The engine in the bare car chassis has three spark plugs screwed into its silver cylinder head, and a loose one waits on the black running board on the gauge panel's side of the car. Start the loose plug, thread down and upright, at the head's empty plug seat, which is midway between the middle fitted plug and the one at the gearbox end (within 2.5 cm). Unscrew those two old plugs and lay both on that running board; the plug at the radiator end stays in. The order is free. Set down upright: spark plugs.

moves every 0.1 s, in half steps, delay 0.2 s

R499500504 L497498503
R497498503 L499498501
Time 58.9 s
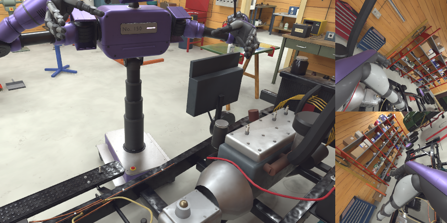C529 R416549533580527447442514420168t526482716i537682718m507683719r478684713l451681680e281593587 L588572577433518428426487566168t526518716i537318718m507317719r478316713l451319680e649606758

L500504500501500499500
L501512496501502496500
L501520490504504493500e499502472
L501532484505504491500e499496466
L502540480508504488500e499496460
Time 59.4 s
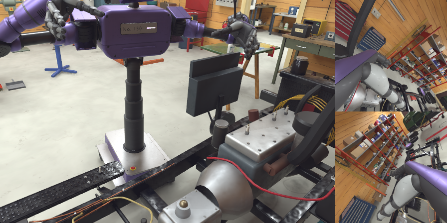C529 R416549533580527447442514420168t526481716i537682718m507683719r478684713l451681680e281593587 L588575575432521430427488567168t526518716i537318718m507317719r478316713l451319680e649606757

L506550479509506487500e499496463
L509554476511506485500e499492460
L513564477512506481500e498488458
L515570475513508480500e498486455
L518574475513510477500e497484451
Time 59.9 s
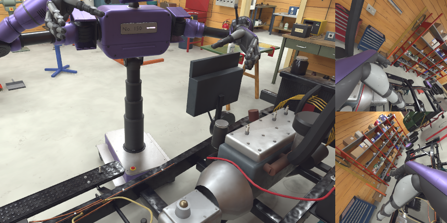C529 R416549533580527447442514420168t526481716i537682718m507683719r478684713l451681680e281593587 L590590569431536437430491571168t526518716i537318718m507317719r478316713l451319680e649602752

L522578477515510475500e497480451
L528582479513508474500e497476453
L533582482513510474500e497474456
L539582487515510473500e495470452
L546580491513510471500e494470451
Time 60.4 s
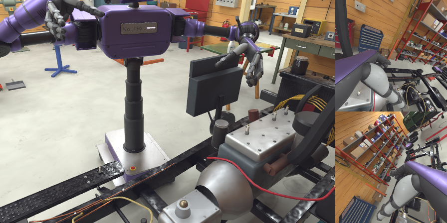C529 R416549533580527446442514420168t526482716i537682718m507683719r478684713l451681680e281593587 L595611563433555450438496578168t526519716i537318718m507317719r478316713l451319680e649597747

L554574495512510470500e494468456
Re515510487 L558572499512510470500e493468452
L564564502510508471500e493464458
L567556505510508471500e493464458
Re516510485 L571552512510508471500e491468459
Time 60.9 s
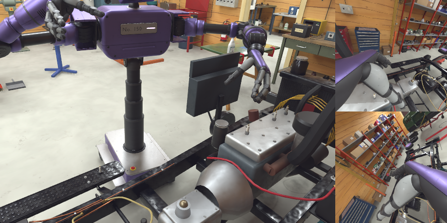C529 R416549532580527446442514420168t526481716i537682718m507683719r478684713l451681680e281593587 L611635561445577467450501587168t526519716i537318718m507317719r478316713l451319680e648586740

L571544512508508474500e490466461
L571536514508506477500e490470461
L570528516508506477500e489468462
L566522517506504479500e490474464
L560516515505504480500e490480464
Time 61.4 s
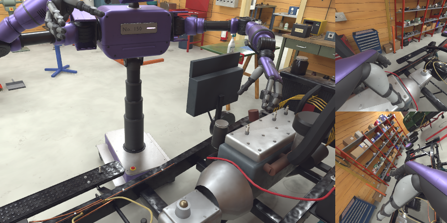C529 R416549532580527447442514420168t526481716i537682718m507683719r478684713l451681680e280593587 L629648564458588478458503591168t526519716i537318718m507317719r478316713l451319680e647579737

L551508515504504481500e490480464
L543508515504502484500e490484464
L532504510502502489500e492492462
L523502508503502491500e492496462
L513500507
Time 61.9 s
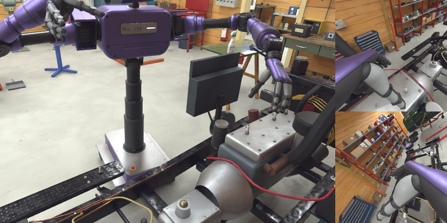C529 R416549533580527447442514420168t526481716i537682718m507683719r478684713l451681680e280593587 L645652568470594483464505593168t526519716i537318718m507317719r478316713l451319680e646572737

L503500506
hold
hold
hold
hold
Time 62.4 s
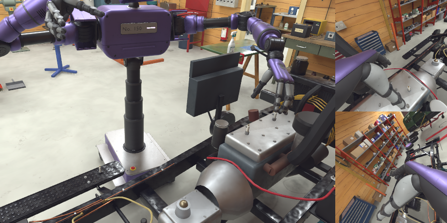C529 R416549532580527447442514420168t526481716i537682718m507683719r478684713l451681680e280592587 L648653569472595484464505593168t526519716i537318718m507317719r478316713l451319680e646570736

hold
L499496504
L497494506
hold
hold
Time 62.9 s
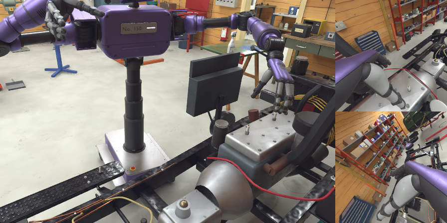C529 R416549532580527447442514420168t526481716i537682718m507683719r478684713l451681680e280592587 L648653569472595484464505593168t526519716i537318718m507317719r478316713l451319680e646570737

L497498503501500499500
hold
L496498502500502500500t500493501i500507501m500508500r500508500l500505503
L496500502499506499500t500489501i500512501m500512500r500512500l500509505
L494504503498512496500t500488501i500514500m500512500r500512500
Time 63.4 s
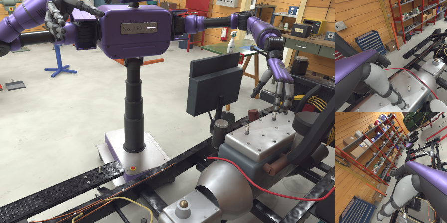C529 R416549532580527447442514420168t526481716i537682718m507683719r478684713l451681680e280592587 L647652569473595485465505594168t526517717i537320719m507319719r478318713l451320681e646570736

L493508502498518496500t500487500i500511500m500512500r500512500l501508504
L490510502498522496500t500487500i500512500m500512500r500512500l501509504
L489510500498524496500t500488500i500513500m500512500r500512500l501509504
L489512500498528493500t500487500i500512500m500512500r500512500l500510504
L486514501498530493500t500488500i500512500m500512500r500512500l500510503
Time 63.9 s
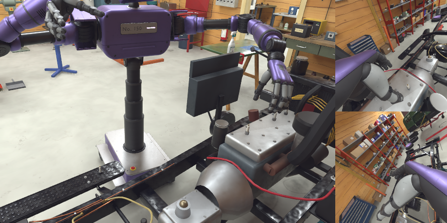C529 R416549533580527447442514420168t526481716i537682718m507683719r478684713l451681680e280592587 L645655569474596489483507598128t527495718i537342719m507340719r478339713l452335688e646575734

L486516501497532494500t500489500i500512500m500512500r500512500l500511502e488540440
L484516499497532494500t500490500i500512500m500512500r500512500l500512501e486534438
L487516499497532492500t500490500i500512500m500512500r500512500l500511500
L486514501497532492500t500490500i500505500m500512500r500512500l500511500
L483516501498532493500t500491500i500505500m500505500r500505500l500509500
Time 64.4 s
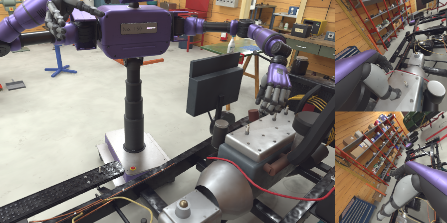C529 R416549532580527447442514420168t526481716i537682718m507683719r478684713l451681680e280593587 L642660569479598494515509598092t527478718i537361719m507359719r478359713l452354691e645582726

L484516499498532493500t500498500i500503500m500504500r500504500l500503500
L484516499500532492500t500498500l500502500
L486516501500532492500
L485516502500532492500t500490499i500505499m500503499e466518416
Re519514482 L486516501500532492500t500498500i500502500m500501500
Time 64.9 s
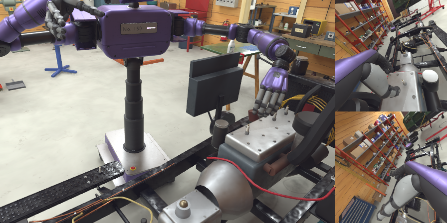C529 R416549532580527447442514420168t526481716i537682718m507683719r478684713l451681680e280593587 L639664568485599498547509588078t527471718i537367719m507367719r478366713l452362691e642589716

L484514499500532492500i500499500
L483518501501532493500
L484516499500532492500i500499500
L485514502501532490500
L483514503501532490500
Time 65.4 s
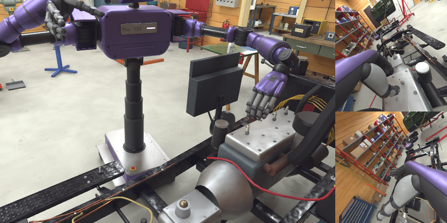C529 R416549532580527447442514420168t526481716i537682718m507683719r478684713l451681680e281593587 L636669568490600499570508571075t527468718i537367719m507368719r478366713l452363691e638591706

L483516503501532490500e443508406
L485526502501530490500
L487538502500528492500
L490554505501520493500
L493562504503510497500
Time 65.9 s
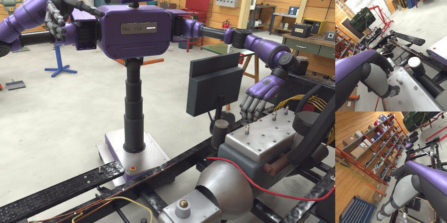C529 R416549533580527447442514420168t526481716i537682718m507683719r478684713l451681680e281593587 L632676568499600499590502543075t527468718i537368719m507368719r478366713l452363691e630594692

L497556503
L499544504
L496528504
L496514504e463512457
L497506503
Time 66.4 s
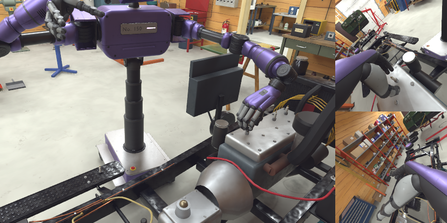C529 R416549532580527447442514420168t526481716i537682718m507683719r478684713l451681680e281593587 L632689568499600500592501539075t527468718i537368719m507368719r478366713l452363691e626600688

L500498503
hold
hold
hold
L494514503t500495500i500505500m500505500r500505500l500504500
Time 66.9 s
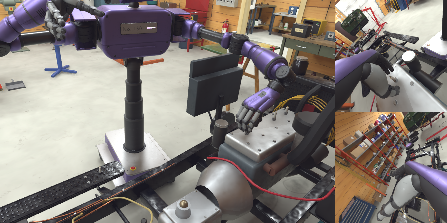C529 R416549533580527447442514420168t526481716i537682718m507683719r478684713l451681680e280593587 L632691568500600500592500539075t527468718i537368719m507368719r478366713l452363691e626600688

L492532500
L492540500i500505500m500505500r500505500
L493532499t500496500i500505500m500505500r500505500l500504500
L494518503m500505500r500505500
L493510504t500496500i500504500m500505500r500505500l500504500
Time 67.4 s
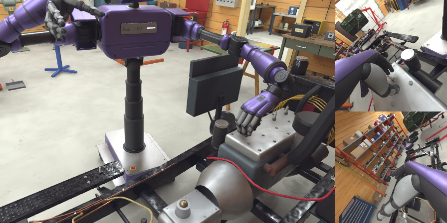C529 R416549532580527447442514420168t526481716i537682718m507683719r478684713l451681680e280593587 L631698567499600500592501539063t527463718i536374719m507374719r478373713l452367691e624605685

L497502503497496497500t499496500i500504500m500505500r500505500l500504500
L497500503499490499500i500504500m500505500r500505500l500504500
L497500503500488500500t500495500i500504500m500505500r500505500l500505500
L499500504499488501500t500495500i500504500m500505500r500505500l500505500
L499500504497488500500t500495500i500504500m500505500r500505500l500505500
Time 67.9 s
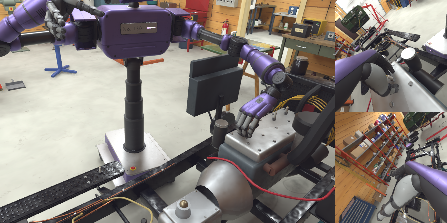C529 R416549533580527447442514420168t526481716i537682718m507683719r478684713l451681680e280593587 L630700567500600501590499545051t526458718i537380719m507382719r478381713l452374691e626605688

L499500504497488500500t500495500i500504500m500505500r500505500l500505500
L500500503497488500500t500495500i500504500m500505500r500505500l500505500
L500500503499488501500t500495500i500504500m500505500r500505500l500505500e484508479
L500500503499488501500t500494500i500504500m500505500r500505500l500506500
L499500504497488500500t501494500i500504500m500505500r500505500l500506500
